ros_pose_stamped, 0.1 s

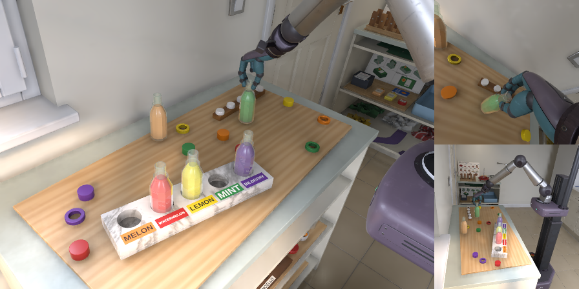R 653 -172 991, 0 0 -100, 100 -5 0, 16, tips 15 31 124, 24 62 126, 6 62 125, -10 41 57, -21 40 52. Base. Camera 86 649 1491, 51 -62 -60, -73 -68 7
pose: {position: {x: 0.6529, y: -0.1722, z: 0.9912}, orientation: {x: 0.724, y: 0.690, z: -0.001, w: 0.000}}
gripper: {position: 0.0156}
thumb: {thumb_x: 0.0153, thumb_y: 0.0313, thumb_z: 0.1242}
index: {index_x: 0.0241, index_y: 0.0617, index_z: 0.1256}
middle: {middle_x: 0.0056, middle_y: 0.0620, middle_z: 0.1250}
ring: {ring_x: -0.0097, ring_y: 0.0408, ring_z: 0.0572}
little: {little_x: -0.0214, little_y: 0.0405, little_z: 0.0516}
base: {forward: 0.0000, left: 0.0000, turn_left: 0.000}

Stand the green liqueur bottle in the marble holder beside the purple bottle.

pose: {position: {x: 0.6530, y: -0.1721, z: 0.9912}, orientation: {x: 0.724, y: 0.690, z: -0.001, w: 0.000}}
gripper: {position: 0.0009}
thumb: {thumb_x: 0.0163, thumb_y: 0.0523, thumb_z: 0.1172}
index: {index_x: 0.0220, index_y: 0.0487, index_z: 0.1216}
middle: {middle_x: 0.0054, middle_y: 0.0519, middle_z: 0.1205}
ring: {ring_x: -0.0105, ring_y: 0.0415, ring_z: 0.0566}
little: {little_x: -0.0214, little_y: 0.0415, little_z: 0.0506}
base: {forward: -0.0001, left: -0.0001, turn_left: 0.000}
